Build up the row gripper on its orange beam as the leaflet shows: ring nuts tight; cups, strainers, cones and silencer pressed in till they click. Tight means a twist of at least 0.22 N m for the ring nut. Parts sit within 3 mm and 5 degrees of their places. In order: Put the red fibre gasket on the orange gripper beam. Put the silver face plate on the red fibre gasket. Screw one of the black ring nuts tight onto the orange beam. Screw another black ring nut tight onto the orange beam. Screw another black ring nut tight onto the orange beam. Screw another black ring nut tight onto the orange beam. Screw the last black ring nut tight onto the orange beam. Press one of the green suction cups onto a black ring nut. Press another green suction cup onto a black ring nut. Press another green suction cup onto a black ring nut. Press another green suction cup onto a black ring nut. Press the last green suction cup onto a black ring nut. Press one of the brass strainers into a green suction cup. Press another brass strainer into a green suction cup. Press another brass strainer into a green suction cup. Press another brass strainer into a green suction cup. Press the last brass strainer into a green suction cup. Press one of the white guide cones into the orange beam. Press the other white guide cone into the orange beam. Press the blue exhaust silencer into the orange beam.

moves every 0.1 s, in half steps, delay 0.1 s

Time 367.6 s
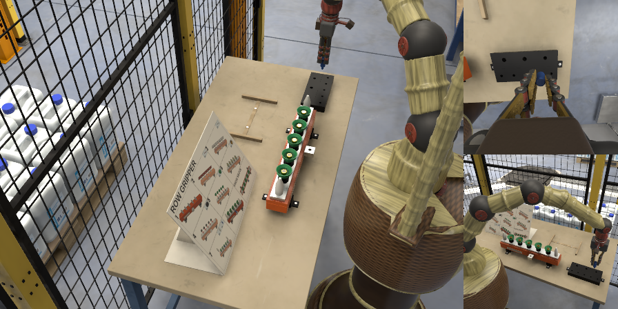C546 R586792658499600500531500595018e606665570

R491478406
R482482399
R477482392
R472480383
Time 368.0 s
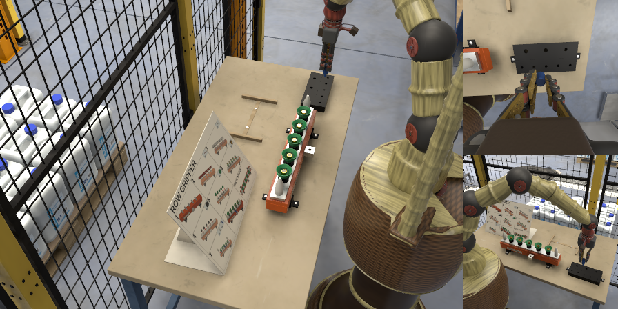C546 R584787639500600501531500595018e606653557

R469480376
R467480374
R465480374
R465480374
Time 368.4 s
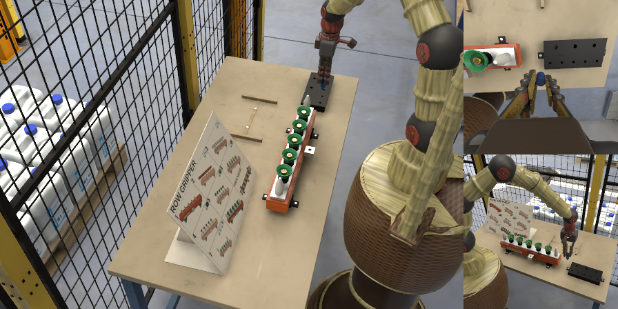C546 R578784614500600501531499595018e605642541

R465480374
R467480374
R467482376
R467492378
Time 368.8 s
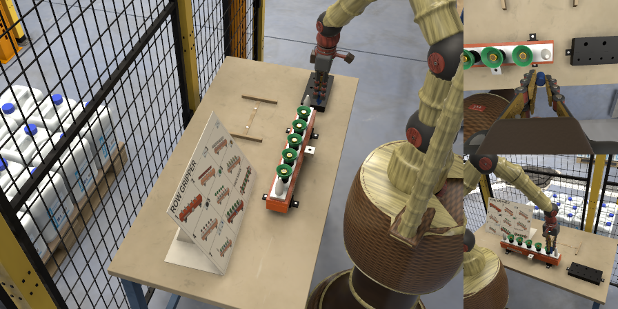C546 R571780588500600501531499595018e605634524

R470506385
R473518401
R477528418
R482534439
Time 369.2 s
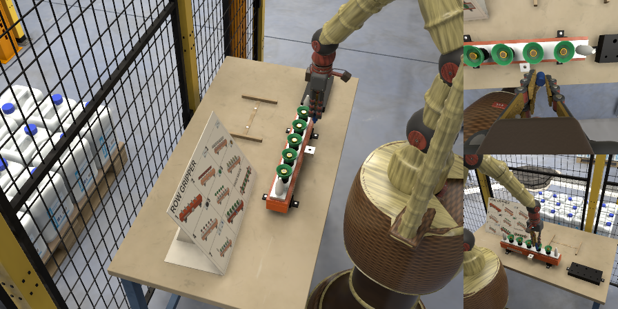C546 R565781564501600501531499595018e605630511

R488534456
R495530475
R500524488
hold
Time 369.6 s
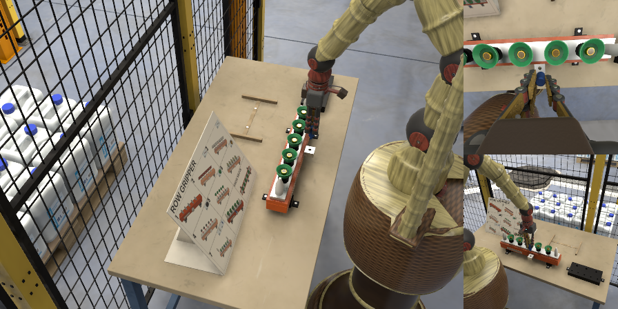C546 R562789554501600500531500595018e601632511

hold
R502498500
hold
R502500500
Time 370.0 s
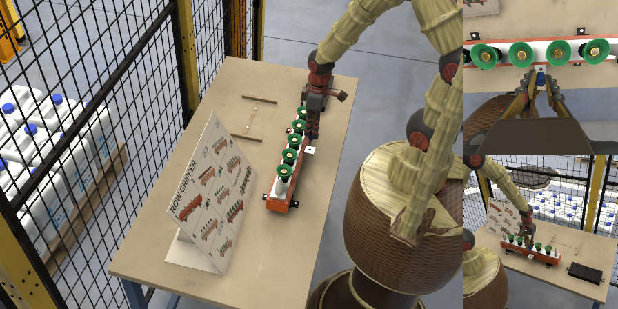C546 R562790554500600500531500595018e600633512

R502510500
R502524498
R502534498
R502536500
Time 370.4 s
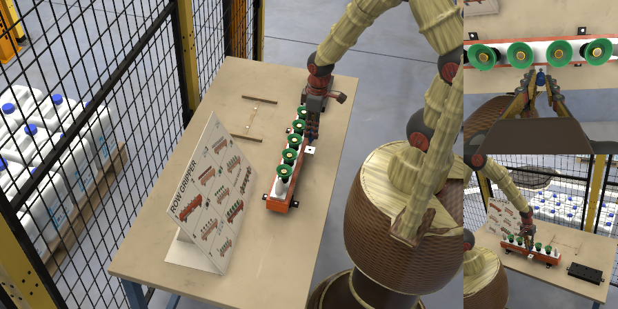C546 R562793554501600500531500595018e599634514

R504532501
R504528499
R502526498
R502526500
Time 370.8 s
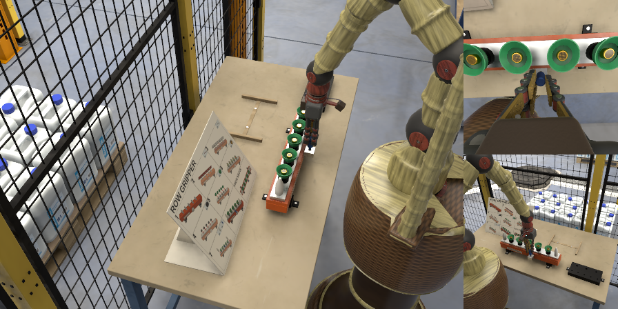C546 R562801554501600500531500595018e595638518

R502522500
R502516500
R500516498
R500522498
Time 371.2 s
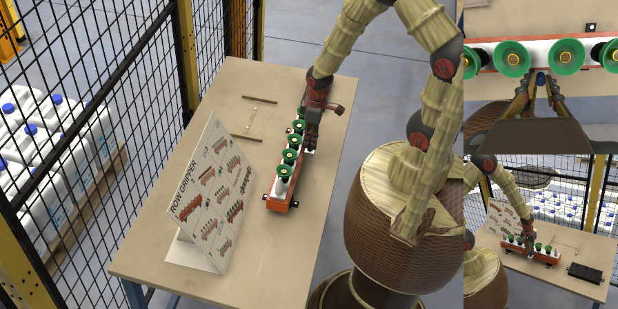C546 R562805554500600500531500595018e593641520

R500524498
hold
hold
hold
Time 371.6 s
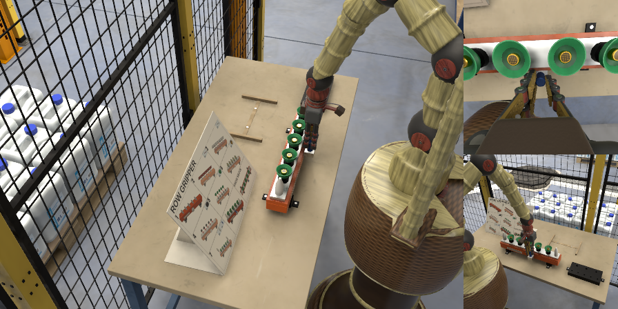C546 R562805554500600500531500595018e592641521

R500514498
R500506498
R500498498500500502500
R500492498
R500490498
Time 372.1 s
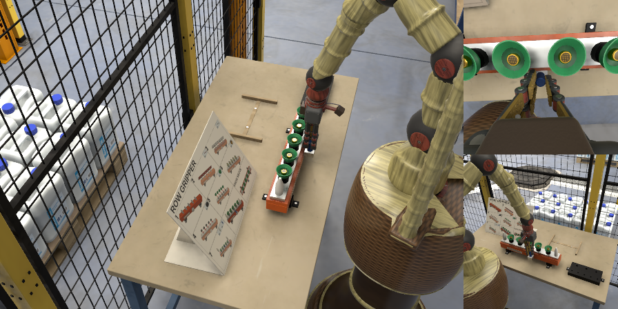C546 R562805554500600500531500595018e592641521

hold
hold
R500490498500500500518
hold
hold
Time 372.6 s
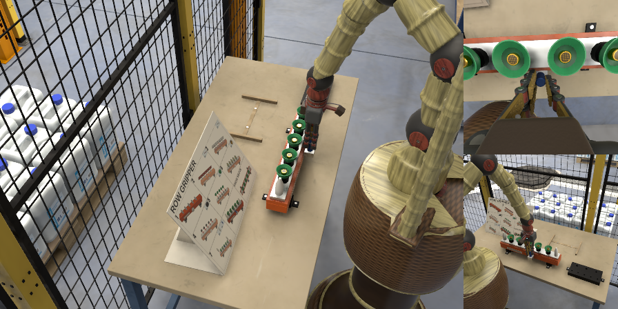C546 R562805554500600500531500595018e593641520

hold
hold
hold
hold
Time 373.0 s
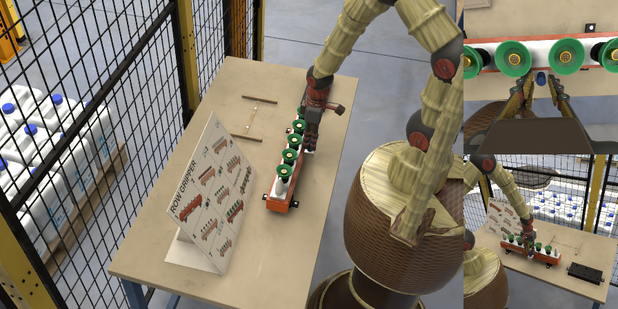C546 R562804554500600500531500595035e593640520

hold
R502490500
R502478500
R505458497
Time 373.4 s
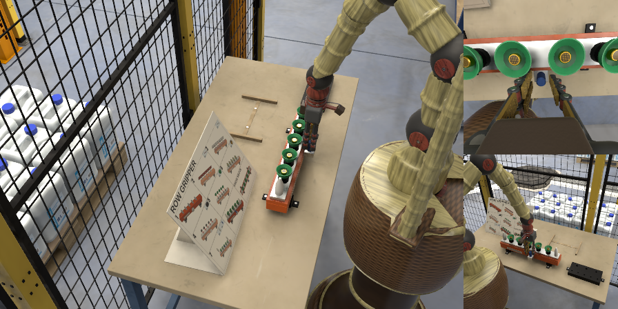C546 R562804554500600500531500595036e593640520

R512438490
R519422482
R523416477
R526416473
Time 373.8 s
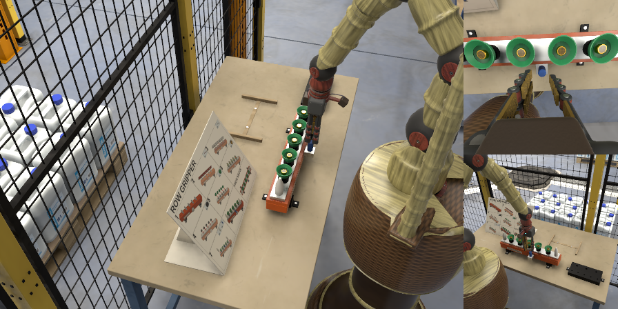C546 R563794553500600500531500595036e601633511

R528416472
R528422474
R523434479
R518450484
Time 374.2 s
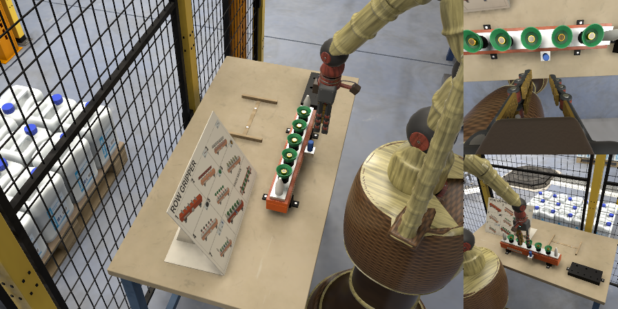C546 R569775546499600501531500595036e614625497

R514464490
R509474493
R507484495
R505490497
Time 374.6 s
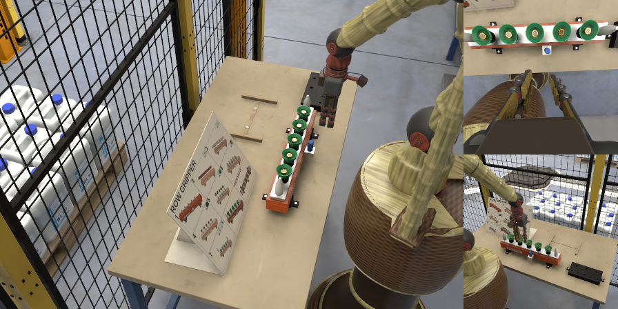C546 R571767544500600500531500595036e621623490

hold
hold
hold
hold
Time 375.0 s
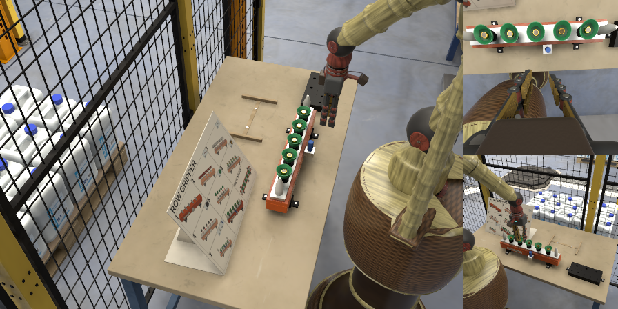C546 R571766544500600500531500595036e621622489

hold
R504498501
hold
R504498501
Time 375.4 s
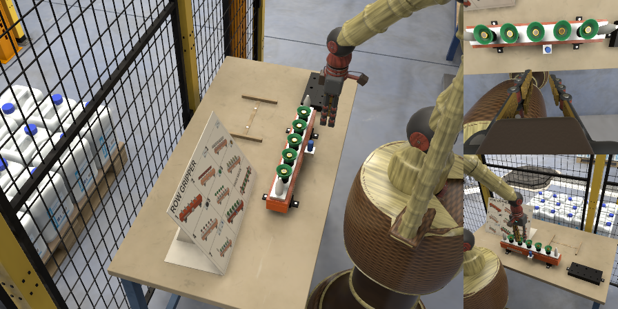C546 R571766544500600500531500595036e621622489

hold
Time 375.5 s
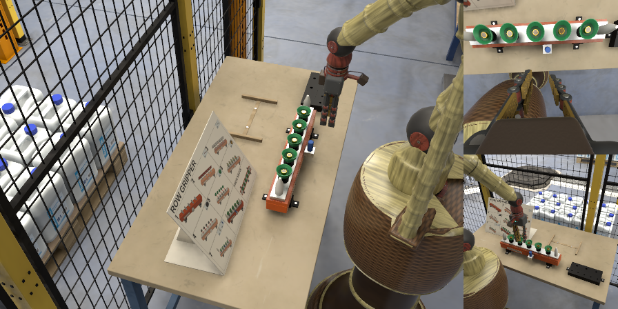C546 R572766544500600500531500595036e621622489

hold
hold
hold
hold
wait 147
done
